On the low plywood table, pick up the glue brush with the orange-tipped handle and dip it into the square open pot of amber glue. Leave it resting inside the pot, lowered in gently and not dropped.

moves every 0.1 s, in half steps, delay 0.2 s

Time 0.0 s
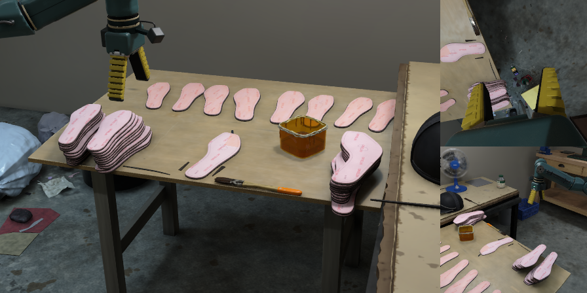C526 R447625587500600500467500406092e374585582

hold
B500503498
B500510494
B500520487
B499531481
B498541475
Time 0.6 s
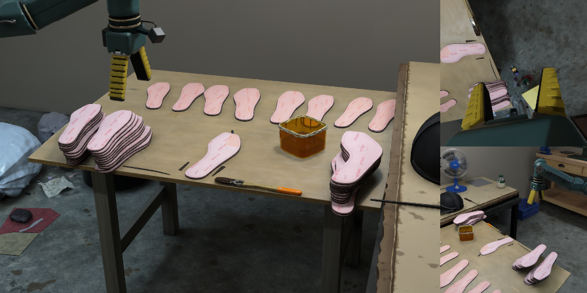C526 R448625588500600500466500406092e375585583

B498549470
B497556466
B494561462
B492565460
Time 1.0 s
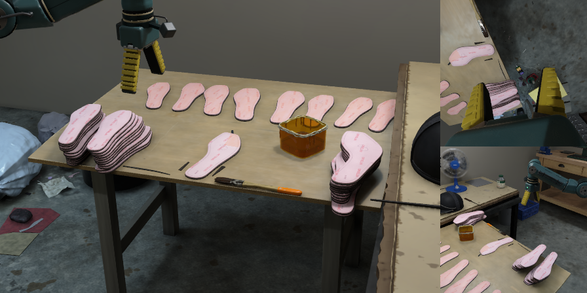C526 R454625598500600500458500409092e380585597

B490567458
B488568458
B486566459
B484563460
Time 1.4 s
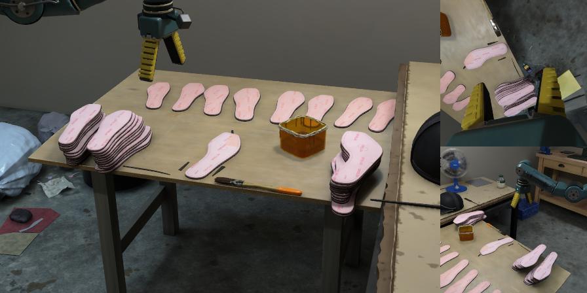C526 R463625614500600500448500415092e390585621

B484558463
B484552467
B485544471
B487536476
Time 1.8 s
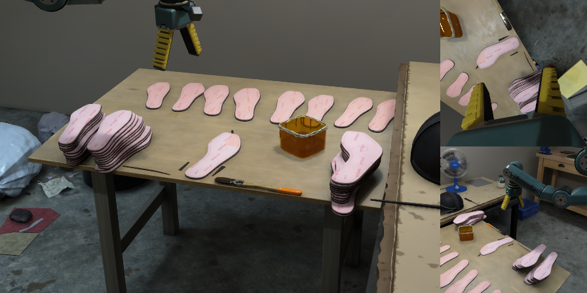C526 R470625630500600500438500421092e399585646

B489526482
B492517488
B497508494
hold
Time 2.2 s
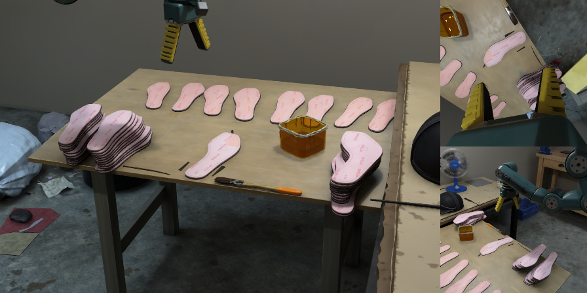C526 R473625639500600500433500426092e404585661

hold
hold
hold
hold
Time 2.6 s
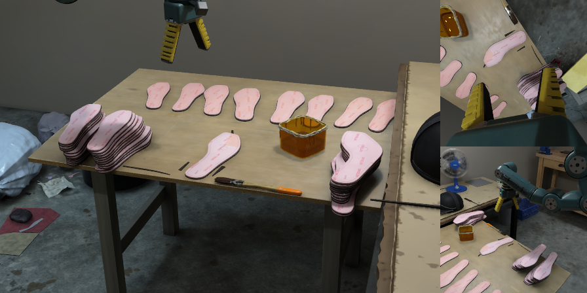C526 R474625639500600500433500426092e405585662

R516504487499496497500
R536508473497492497460
R558510456496488494460
R569512443493484491460
R576516437493482491460
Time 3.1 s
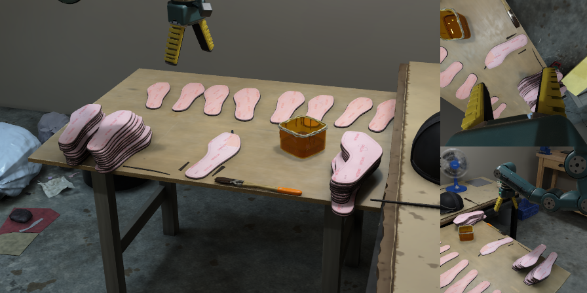C526 R477626636501600499435500424092e408585662

R576516435493482491460
R576514435494484489471
R575516434494484489500
R573516432494482489500
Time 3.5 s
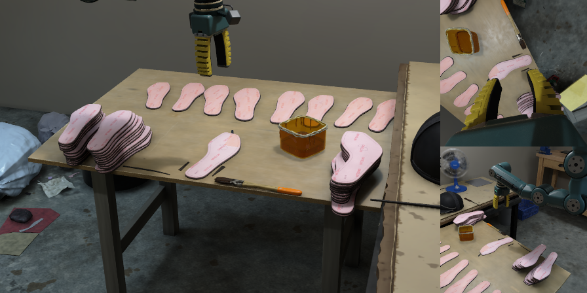C526 R493629624507600495445500417046e421583657

R574514430494482487500
R572516429494482487500
R567516432494484489500
R553510445495488490500
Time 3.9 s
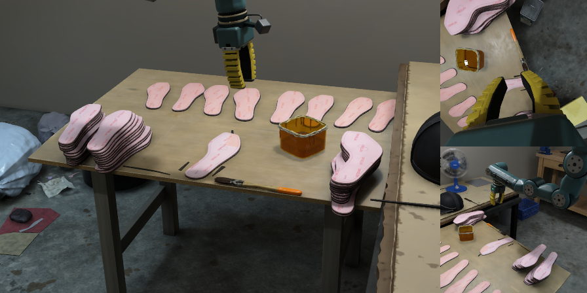C526 R508632610515599493456501410032e435578649

R538506463497492492500
R518506481498496495500
hold
hold
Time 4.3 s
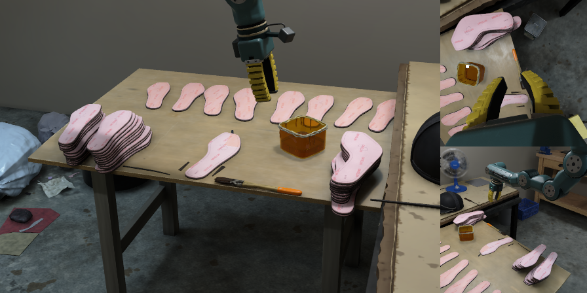C526 R520635598521598493464501407032e445572642

hold
hold
R500500500
R500502500
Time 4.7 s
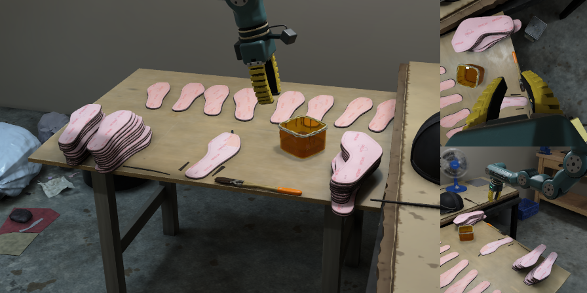C526 R521635597522597492465500406032e445572642

R501510498e500514500
R500522500e500526500
R500532500e500534500
R500538500e500540500
R500550500e500548500
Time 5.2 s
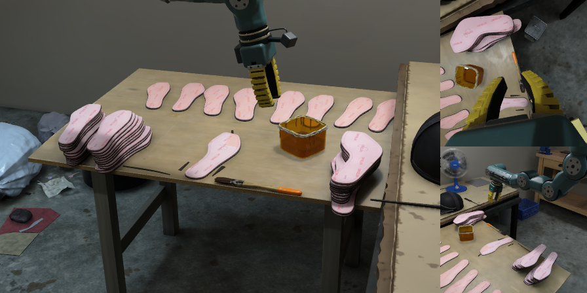C526 R521638597522597492465500406032e445575642

R500558500e500552500
R500558500e500550500
R500546500e500544500
R500542500e500542500
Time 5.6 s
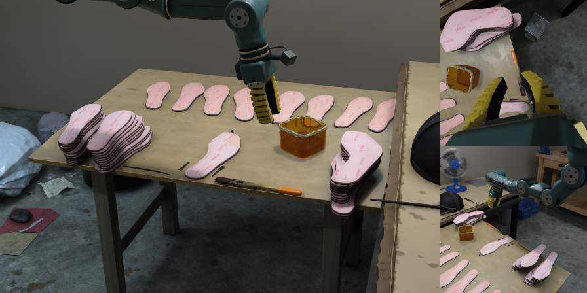C526 R521648597522597492465500406032e445585642

R500542500e500542500
R500540500e500542500
R500540500e500542500
R500542500e500542500
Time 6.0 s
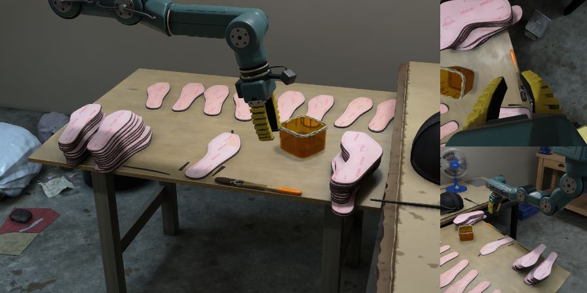C526 R521658597522597492465500406032e445594642

R500540500e500540500
R500540500e500540500
R502540501e500540500
R500540500e500540500
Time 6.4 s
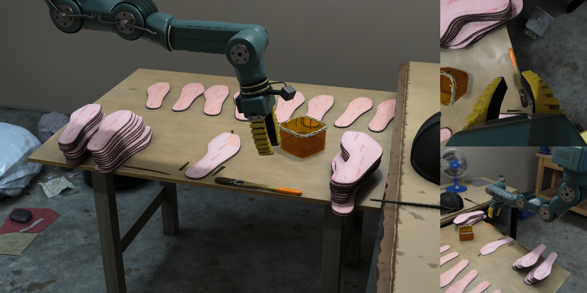C526 R520667597522597492465500406032e445603642

R500536500e500538500
R500536500e500538500
R500536500e500538500
R500536500e500538500
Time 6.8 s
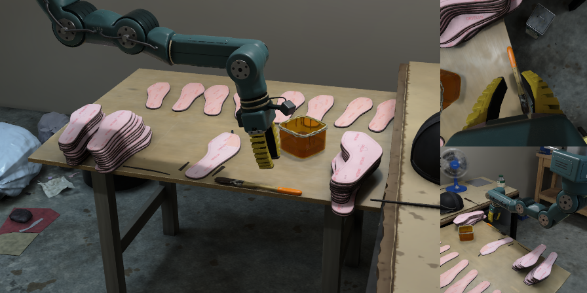C526 R521675597522597492465500406032e445611642

R500534500e500536500
R500530500e500534500
R500520500e500530500
R500510500
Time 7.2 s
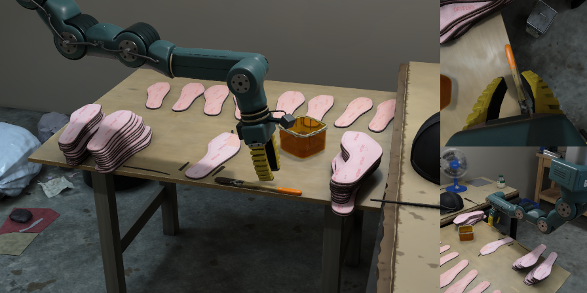C526 R521683597522597492465500406032e445620642

hold
hold
hold
hold
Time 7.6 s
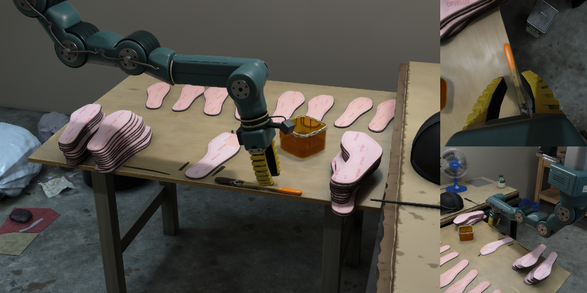C526 R521685597522597492465500406032e445623642

R508510497
R516518493500498500500
R516518491
R509516493
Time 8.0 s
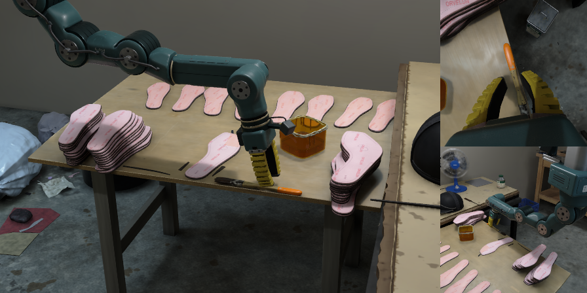C526 R521686597522597492465500406032e446623642

R503518497
R505516498500500500476
R504512500e504510500
R503506499
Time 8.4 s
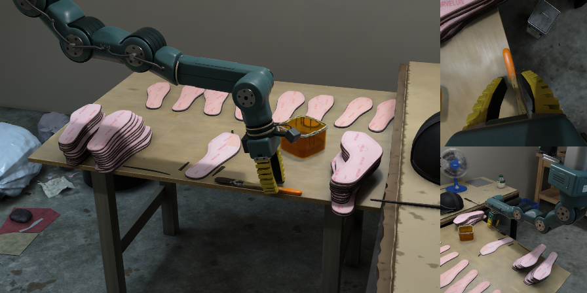C526 R523690596522597492466500406032e449621640

hold
hold
hold
R497506501
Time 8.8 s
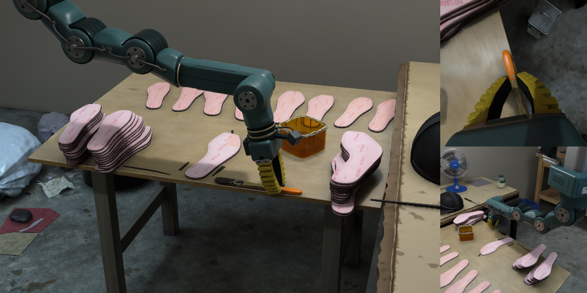C526 R524691595522597492466501406012e449622640

R497506501500500500497
hold
hold
R497494501
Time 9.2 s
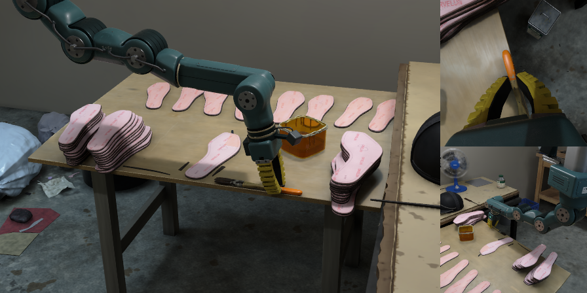C526 R524691595523597492466500406012e449622640

R499478502
R503452503
R508432507498498499500
R516418515499496497500
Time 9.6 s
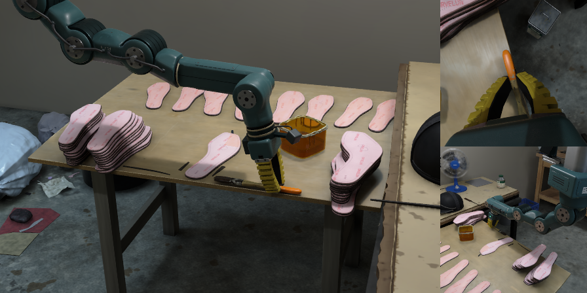C526 R524689595523597492466501406012e449622640

R522410526500494496500
R533410536497492490500
R542420546495490490500
R551438558496488488500
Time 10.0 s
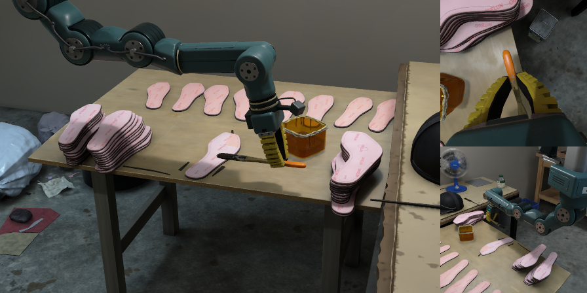C526 R527673599525596492468500405012e449618642

R561448564498486484500
R565464570498486482500
R566474573496488481500
R567482575496488481500
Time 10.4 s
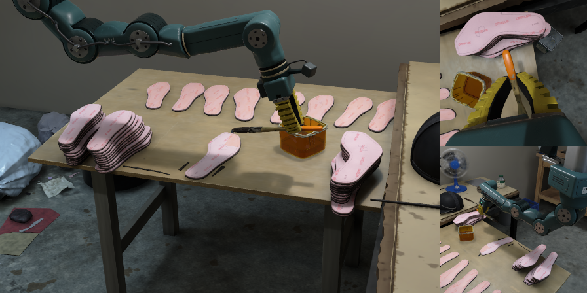C526 R538658610535593492476500403012e451614648

R569488578497488480500
R569492578497488480500
R567496575497490480500
R562496567498492482500
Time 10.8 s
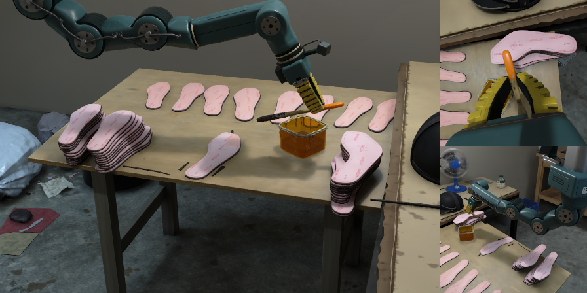C526 R552654626548587493485500401012e454613655

R551500556499494485500
R540498541501496487500
R527502530499498491500
R516500515
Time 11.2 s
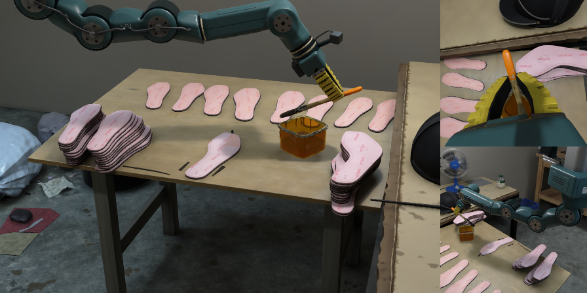C526 R565653641559581495492500400012e459610662

hold
hold
hold
hold
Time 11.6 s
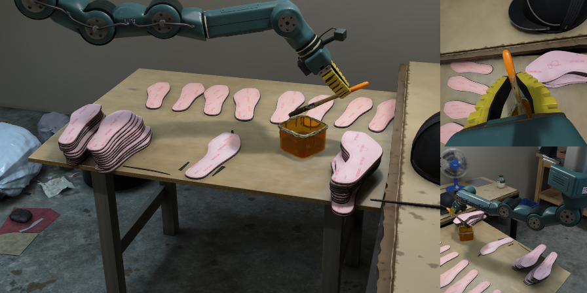C526 R569653645562578496493500400012e460608664

hold
R496508500500500494500
R489516500499500485500
R482526502498500482500
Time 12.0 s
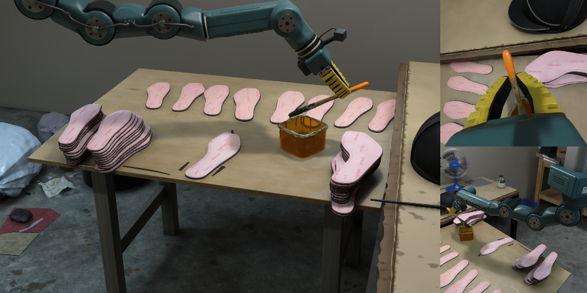C526 R569653645563578496493500400012e460609664

R482528502499502480500
R487532501499502480500
R485538501500500483500
R485536501500500489500
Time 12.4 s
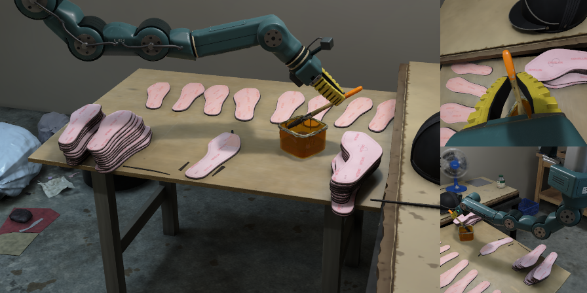C526 R566658645572569495492501400012e452623664

R489532500498500493500
R493526502
R493522502
R496514500
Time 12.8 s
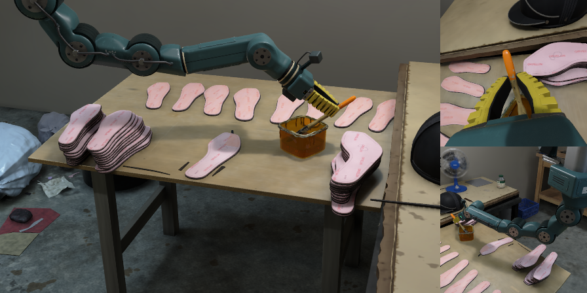C526 R563666645577563494492501400012e446632664

R498510499
R498506499
hold
hold
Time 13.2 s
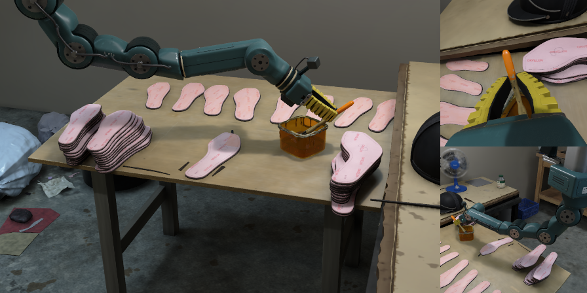C526 R562668646577563494492501400012e444634664

hold
R500500500500500500518
hold
hold
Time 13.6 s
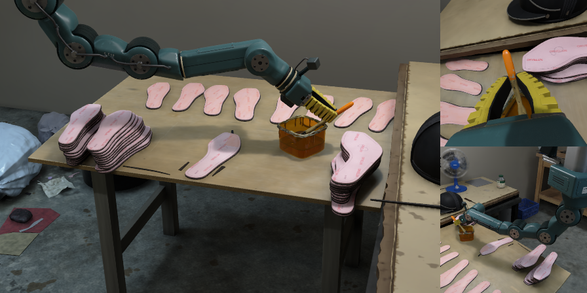C526 R562669645577563494492501400012e444635664

hold
R497498501500500500540
R489492502500500500540
R480482503500500500540
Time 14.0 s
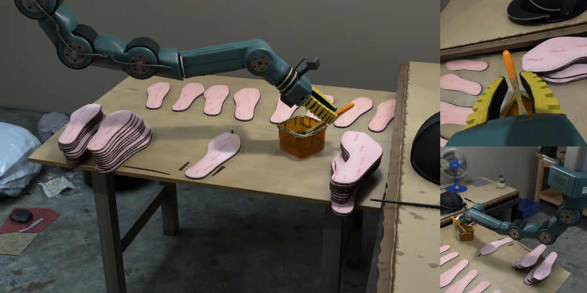C526 R562669645577563494492501400032e444635664

R467460502500500500540
R463440503500500500528
R467428502
R476426501
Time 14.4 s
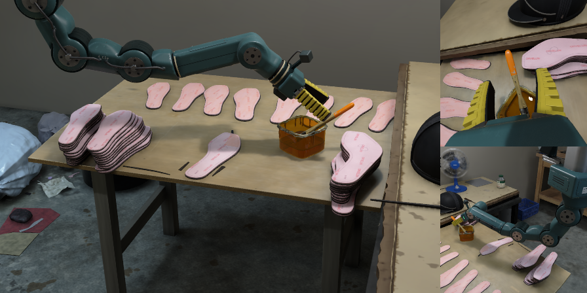C526 R557662646578563494492501400084e440637664

R485436501
R491452501e502480501
R496476500e502486501
Re502492501
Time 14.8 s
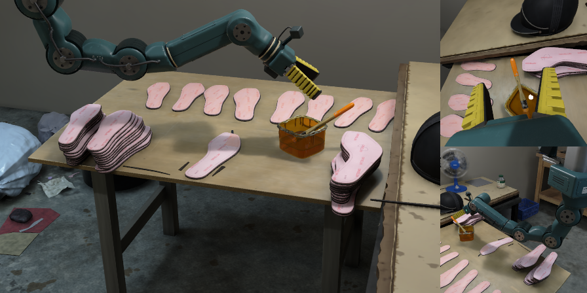C526 R552648646577563494492501400092e437635665

hold
hold
hold
R500498500
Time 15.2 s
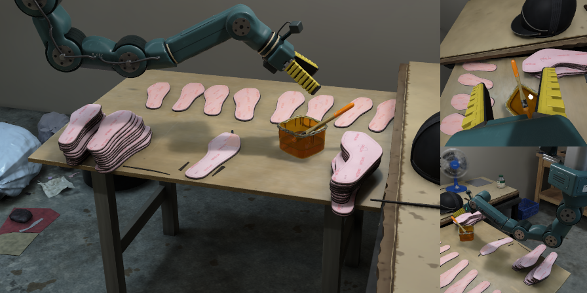C526 R551646646577563494492501400092e437633665

hold
hold
hold
hold
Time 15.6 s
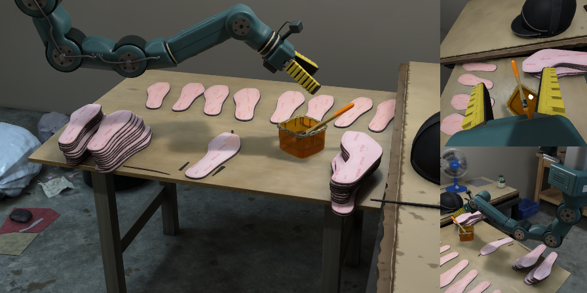C526 R551646646577563494492501400092e437633665

hold
hold
hold
hold
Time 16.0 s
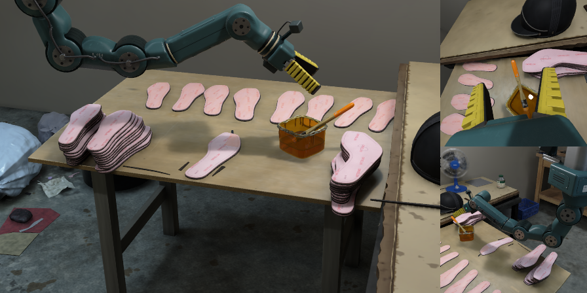C526 R551646646577563494492501400092e437633665

hold
hold
hold
hold
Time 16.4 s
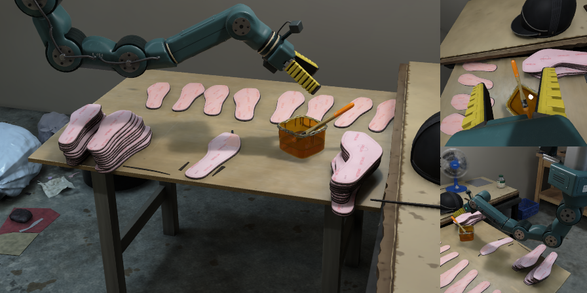C526 R551646646577563494492501400092e437633665

done
